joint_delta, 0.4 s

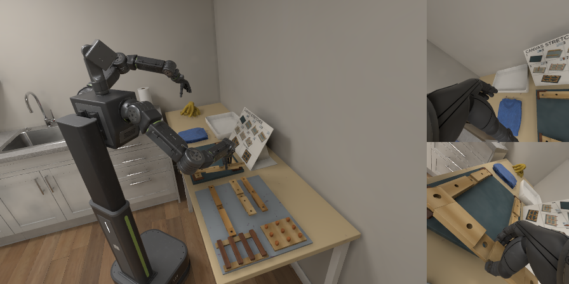R joints -10 52 1 89 73 -57 -48, 406 -432 896, -8 -10 -99, 79 61 -12, 35, tips 13 15 104, 17 62 105, 3 62 105, -10 62 102, -23 60 92. L joints 123 1 -111 82 88 -69 82, 551 -91 1277, 0 0 -100, -100 0 0, 81, tips 13 10 103, 18 -89 104, 3 -90 105, -11 -90 102, -24 -88 86. Torso joints 884. Base. Camera -558 -986 1682, 74 48 -48, 50 -86 -8

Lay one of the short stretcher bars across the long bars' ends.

R573484424488507450428485t500524493i500487497m500492498r500498499l500499500 L500500500501500500501500 B500500500
